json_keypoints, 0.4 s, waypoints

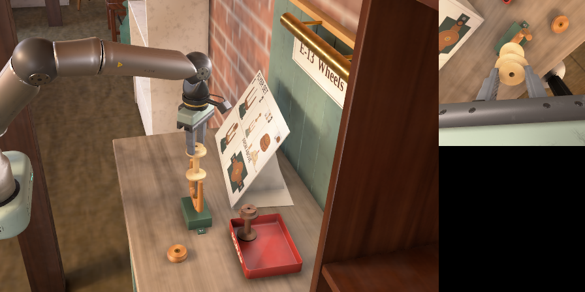R 597 -113 248, 0 0 -100, -70 -72 0, 39. Camera 349 -1200 957, 23 81 -54, 97 -26 3
{"arm": {"points": [597.5, -112.9, 367.9, 617.7, -91.5, 247.9, 577.0, -133.7, 247.8]}}

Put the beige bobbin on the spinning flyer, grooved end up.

{"arm": {"points": [597.8, -112.6, 311.5, 613.7, -96.3, 191.6, 582.6, -128.6, 191.5]}}
